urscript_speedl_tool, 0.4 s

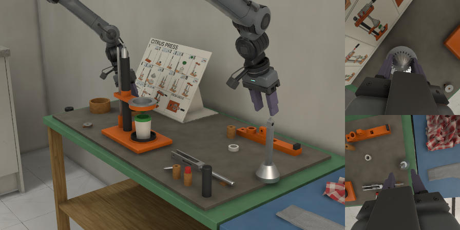R 263 455 1350, 27 94 22, 64 0 -77, 45. L -174 626 1982, 31 94 -13, -40 0 -92, 51. Base. Camera 1467, 0 33 94, 100 1 0

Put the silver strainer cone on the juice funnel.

speedl(in_tool([0.000, 0.000, 0.000, 0.00, 0.00, 0.00]), a=5) # right
rq_move(133) # right
speedl(in_tool([0.193, 0.105, -0.066, -0.22, -0.01, 0.58]), a=5) # left
rq_move(143) # left
set_base([0.000, 0.000, 0.000])
